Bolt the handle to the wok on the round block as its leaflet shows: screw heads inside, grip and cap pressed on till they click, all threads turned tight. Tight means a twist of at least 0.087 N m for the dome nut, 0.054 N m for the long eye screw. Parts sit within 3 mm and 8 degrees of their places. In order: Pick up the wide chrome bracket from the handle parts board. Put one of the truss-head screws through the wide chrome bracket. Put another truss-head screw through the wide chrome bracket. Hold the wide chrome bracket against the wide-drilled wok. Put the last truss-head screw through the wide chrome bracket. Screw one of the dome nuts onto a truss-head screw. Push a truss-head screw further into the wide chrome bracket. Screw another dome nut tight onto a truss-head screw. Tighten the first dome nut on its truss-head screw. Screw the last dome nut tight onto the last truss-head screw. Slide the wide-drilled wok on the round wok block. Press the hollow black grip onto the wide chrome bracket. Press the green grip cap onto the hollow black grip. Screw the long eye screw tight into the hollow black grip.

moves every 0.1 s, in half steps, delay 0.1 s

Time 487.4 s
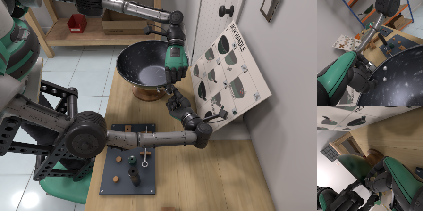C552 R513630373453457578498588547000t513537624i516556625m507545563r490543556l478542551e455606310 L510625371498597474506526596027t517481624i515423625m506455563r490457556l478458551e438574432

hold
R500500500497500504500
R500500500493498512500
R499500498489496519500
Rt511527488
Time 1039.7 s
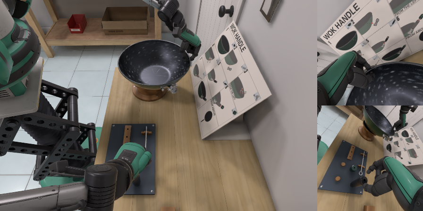C552 R481628296500600500527500596016t515526625i522571627m500543574r490541566l478539559e410535250 L530627411491600499401491492000t515458622i516445624m507456564r490459557l479459552e436553447

L479500497i502510496
L477500498r499498499
L479500497i501510496
L481500498e494500516
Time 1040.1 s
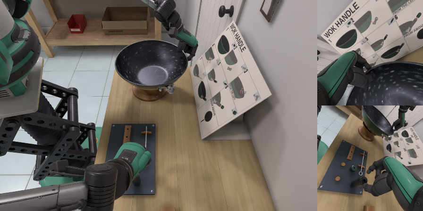C552 R480628296500600500527500596016t515526625i522571627m500543574r490541566l478539559e410535250 L526627411491600499401491492000t515458622i517445624m507455563r490457556l478458551e435551450

L486500498e494508516
L488500497
L488500497t501497499
hold
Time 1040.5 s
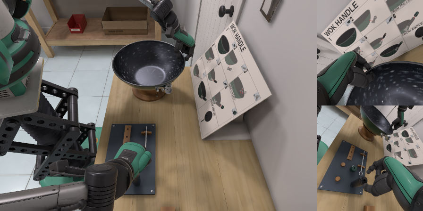C552 R481628296500600500527500596016t515526625i522571627m500543574r490541566l478539559e410535250 L524627411490600499401490492000t515458622i516445624m507455563r490457556l478458551e434552452

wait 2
L497498499
Lt500499500i500504499
L499496498t500501500i500499500
L499492498
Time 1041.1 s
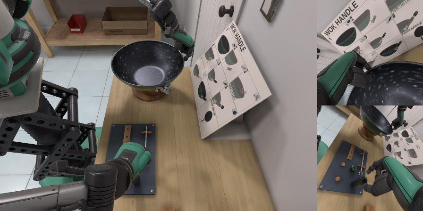C552 R481628296500600500527500596016t515526625i522571627m500543574r490541566l478539559e410535250 L524627411490600499401490492000t515459622i516445624m507455563r490457556l478458551e434552452

L500470496t500502500i500498500
L497450488499498498500t500503500i500498500
L483450459496492495500t500504500i500498499
L465464428490484494500t500513502i499491500m500502503r500502504l501502503e497464490
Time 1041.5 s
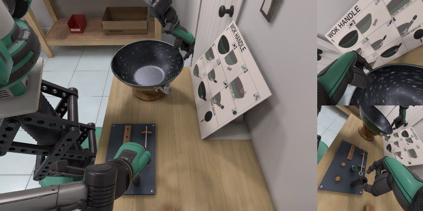C552 R481628296500600500527500596016t515526625i522571627m500543574r490541566l478539559e410535250 L523620409491600499401491491000t515461622i516440625m507455563r490457556l478458551e433548453

L455478411489482492500t500519502i499483501m500501507r500501503l500501503e501466484
L454482409489480490500t500523502i499480502m500501505r500502507l500501504e504472476
Rr499500500 L456486408489480490500i500486501m500500506r500500504l500501502e506478471
L456486408487480491500t500510500i500493500m500500505r500500504l501503504e509480463
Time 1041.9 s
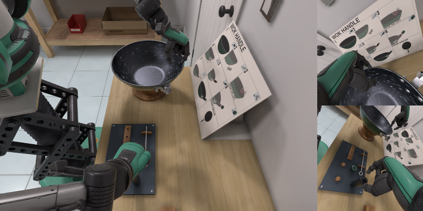C552 R480628296500600500527500596016t515526625i522571627m500543574r490541566l478539559e410535250 L515616391499600490402496478028t515482625i515422626m507457569r490459561l478459555e433542448

L456484408488480493500r500500502l501502503e507480459
L456488413488480493500m500500503r500500502l501500504e510488455
L468500433491484495500r500500502l500500502e507494463
L481512460494490496500l500500501e508504474
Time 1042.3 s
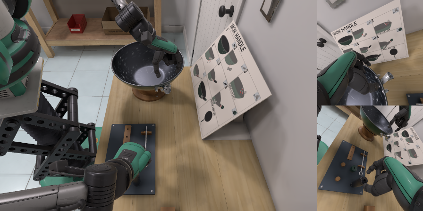C552 R480628296500600500527500596016t515526625i522571627m500543574r489540566l478539559e410535250 L507613374505598483406499466036t515488624i515418625m507457573r490459564l479461558e435539442

L492516484r500501501
Rr501500500
hold
L498500501
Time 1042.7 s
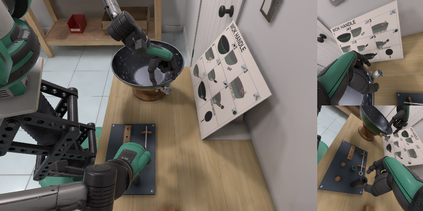C552 R480628296500600500527500596016t515526625i522571627m500543574r489541566l478539559e410535250 L505615369508598481407500462036t515489624i515418625m507457574r490460566l478461559e435539438

Rt500497500i500501500 L498502501t500497500i500503500
R500504500t500492500i499507500 L501508502t500492500i500508500
R501508502 L504516503t500496500i500505500
R501514502 L504528503t500495500i500505500m500500499l501499500
